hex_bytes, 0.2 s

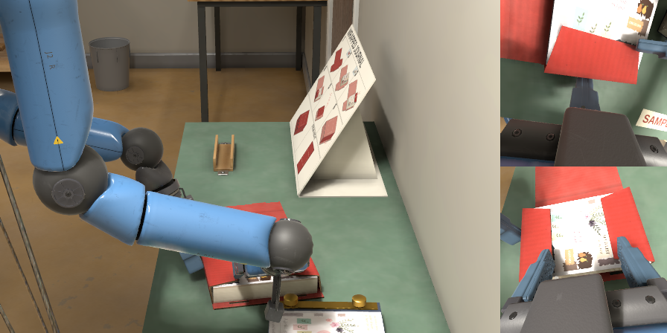R 22 736 1184, -12 63 77, 99 -1 17, 88. L -104 756 1226, 38 91 -19, 18 -27 -95, 0. Base. Camera 792, 0 42 91, 100 1 0

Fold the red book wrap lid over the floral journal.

8238097D9800800800105800800800800800800FFF800800800
